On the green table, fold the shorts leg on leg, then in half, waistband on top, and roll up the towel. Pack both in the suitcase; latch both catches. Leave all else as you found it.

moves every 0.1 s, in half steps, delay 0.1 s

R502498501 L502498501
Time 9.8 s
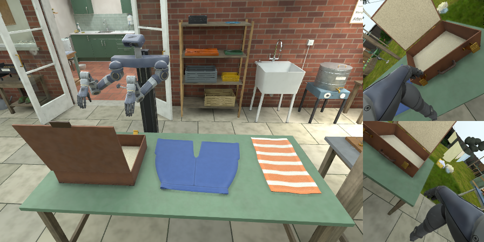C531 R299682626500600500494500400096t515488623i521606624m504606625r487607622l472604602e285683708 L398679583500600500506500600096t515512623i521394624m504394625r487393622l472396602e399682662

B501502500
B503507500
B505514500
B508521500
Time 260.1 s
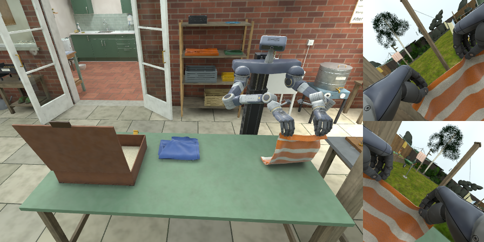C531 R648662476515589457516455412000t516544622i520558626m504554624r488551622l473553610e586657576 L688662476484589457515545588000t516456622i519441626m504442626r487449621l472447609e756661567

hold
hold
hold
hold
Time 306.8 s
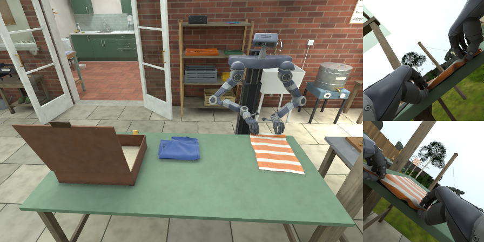C531 R648732577512577438510436423006t518540623i521561625m504561625r487557622l472558610e578705680 L689732576479552417519586548001t515460623i521444625m504443625r488447621l472445609e771703664

R502500501502500501500t500521491i499487495m500493497 L498500499510500500500t503474488i499515494m500508497
Rt501524488i499484494m500492496 L500498498514500499500t504473487e500502516
R502498500504500499500m500491497 L500496498516500498500
R500496500508500498500t501523488r501498499 L500492498518500500500m501508497r500501500l500501500e505496503
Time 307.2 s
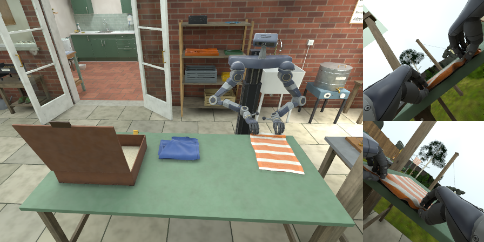C531 R648732577511578438511437423004t517542623i521561625m504561625r487557622l472558610e578705680 L689732576479557421519582554000t515459623i521444625m503444625r487448621l472446609e771703666

R500494500510500500500l501499500 L500490498520500499500t503475488e510490489
R500490498512500499500t501524488i499483494 L498488499524500498500t502483493i499511496m501506498e508492490
R500490498516500498500 L499486496526500498500t501489496i499507498m500504499r500501500l500501500
R500490498520500499500m501491497r500498500l500499500 L499484496528500498500
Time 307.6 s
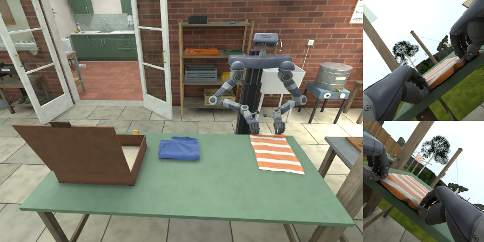C531 R648731577512582444510443418003t517542623i521561625m504560625r488557622l473558610e577705677 L688731575480570431519572567000t516459623i521444625m504444625r487449622l472447609e773702665

R500488498524500498500 L501484494530500497500i499508497
R499488496526500498500i500483494 L500486492530500497500t501487495m501504498r500501500
R501486496526500498500t502525487 L500486492531500499500e502492456
R501488496526500498500t502526487m500492496l500499500 L499486494533500499500e499490451
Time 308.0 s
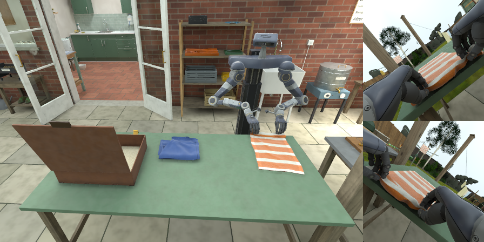C531 R648729576513591460510459409003t517541623i520560625m504559625r488555622l473557610e575703668 L688728574481583448521555581000t516460624i521445625m504445625r487450622l472448609e774701659

R499488496526500498500r500498499 L499486494532500497500m500504498
R499488494526500498500 L498486490533500499500
R500488490526500498500m501492497 L499486486533500499500
R499488486526500498500i500484494r500499500e498470437 L499486480533500499500
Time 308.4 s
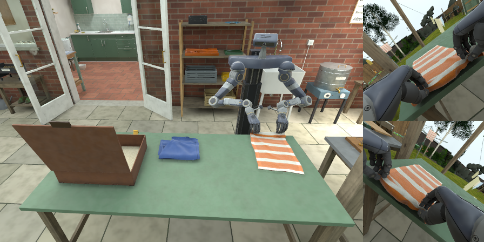C531 R648726576514597479509478403003t517541623i520559625m504558625r487555622l472556610e574699657 L688725572483594470521533592000t516460624i521445625m504445625r487450622l472448609e774697647

R500488482526500498500 L498486476533500499500
R499490480526500498500 L497488476534500498500
R499492480529500499500i499484494 L497492476534500498500
R497496480529500499500m500492497 L498496474534500498500
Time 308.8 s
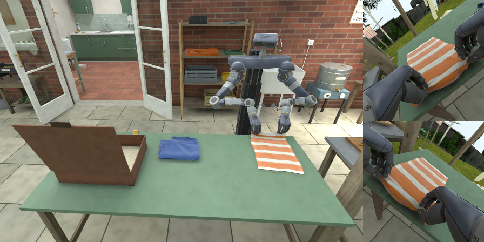C531 R648724572516599499509498400003t517540623i521559625m504558625r487554622l472556610e574693644 L688723568484599495522508597000t516460624i521445625m504445625r487450622l472448609e772688631

R499500478528500498500t502528486 L498500474534500498500
R499502478530502497500 L498502474534500498500e474464449
R499504478530502497500r500499500l500499500 L498504472534500498500e470464451
R497504476528500498500 L498506472532500497500
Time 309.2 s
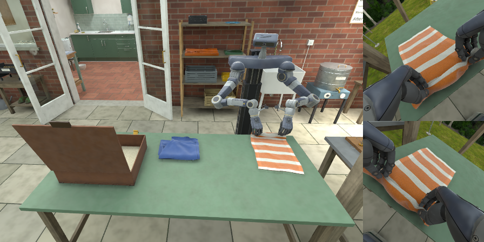C531 R647724568517596522509521403003t517540624i522558625m504557625r487554622l472556610e577687632 L688723563486597522522481596000t516460624i521445625m504445625r487450622l472448609e767680619

R497506478528500498500 L498510476532500497500
R497508480529500499500 L499512478531500499500
R500512482529500499500 L499514478531498499500
R500516484528500498500 L499520480528498498500
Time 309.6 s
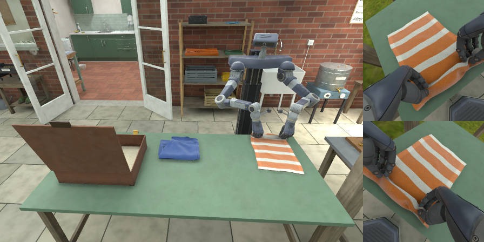C531 R647726563518588543509542410002t517540624i522558625m504557624r487553622l472555610e583681623 L687725557488588546522457588000t516460624i521445625m504445625r487450622l472448609e758675610

R499518486528500498500 L500522484526500498500
R498510492516500500500 L500514490516500498500
R500502500504500501500
hold
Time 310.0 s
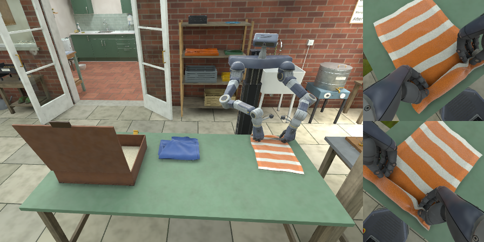C531 R647728560520578559510559420002t517540624i522557625m504557624r487553622l472555610e590678617 L687728554488578562521441578000t516460624i521445625m504446624r487450622l472448609e748673604

R499500502
hold
hold
L500500502
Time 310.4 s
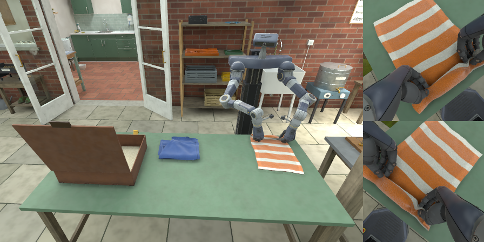C531 R647728560519578559510559420002t517540624i522557625m504557624r487553622l472555610e590678617 L687728554488578562521441578000t516460624i521445625m504446624r487450622l472448609e748673604

R499502502502500500500 L500502502502500500500
R499508502504500499500 L500508502504500499500
R500510502504500499500 L500512502504500501500
R500510502504500499500 L499512504
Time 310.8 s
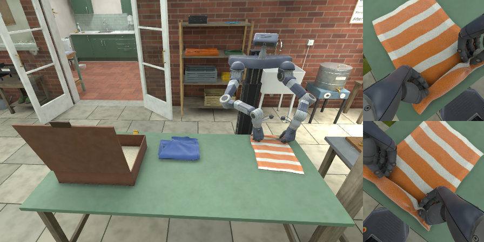C531 R647729560520577560510560420002t517540624i522557625m504557624r487553622l472555610e591678616 L687729554489577563520440577000t516460624i521445625m504446624r487450622l472448609e747673604

R499510504 L499508504502500500500t501485494i499508497m500503499
R499508506e498496499 L500506508t501482493i499510497m500503499
R500508510502500501500 L501506512t502479491i499511496m500504498
R499508515 L502506516t502476489i500513495m501505498
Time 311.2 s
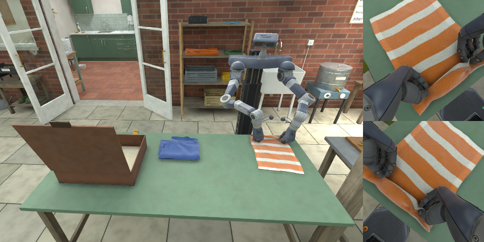C531 R647730560520577561511560421002t517540624i522557625m504556624r487553622l472555610e591677616 L687730554488576564521439577000t516461624i520445625m504447624r488451621l472448609e746673604

R501508520 L501506522t503473488i500514494m501505498
R502508526 L502506526t503470485i499515493m501506497
R501508529 L502506528e516506509
R501508531 L503506532l500501500
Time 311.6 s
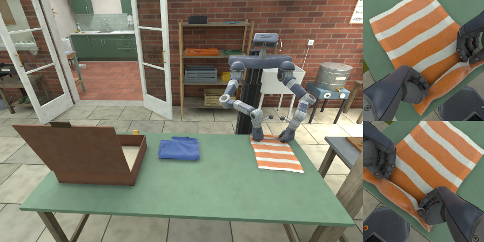C531 R647730563520577561510561421002t517540624i522557625m504556624r487553622l472555610e589678617 L687730557488576563521439577000t517460624i522446625m505447624r488451621l472448609e749675606

R501508533 L504506534
R502508536 L503506538t503471486i500516493
R503508532 L503506532
L503506520
